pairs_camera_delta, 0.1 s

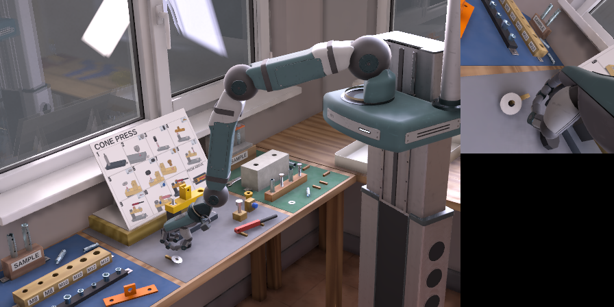R -171 299 2007, -7 91 41, -98 -15 14, 0, tips 18 39 106, 20 51 108, 6 44 69. Base. Camera 1070, -5 -92 -39

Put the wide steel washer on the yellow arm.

position x=+2 y=+16 z=-6 rotation rx=+0.1 ry=-1.2 rz=+0.2 thumb thumb_x=+1 thumb_y=+2 thumb_z=-1 index index_x=+0 index_y=-1 index_z=-1 middle middle_x=+0 middle_y=+0 middle_z=+0 | base forward=+0 left=+0 turn_left=+0.0
